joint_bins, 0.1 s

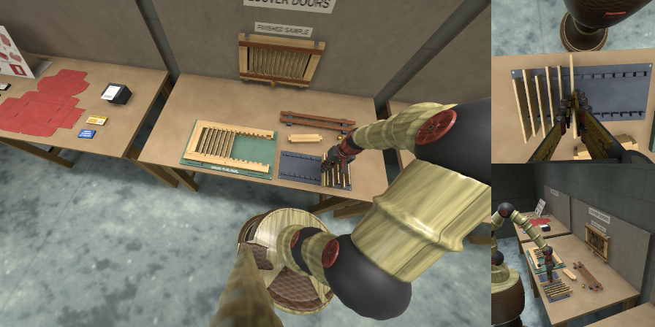R joints 20 -5 43 109 0 32 -20, 421 -138 75, 0 0 -100, 0 100 0, 5. Torso joints 267. Base. Head 11 66. Camera 35 200 847, 40 8 -91, 19 -98 0

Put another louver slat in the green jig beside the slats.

123 126 126 129 140 133 124 0 128 128 128 128 128 128
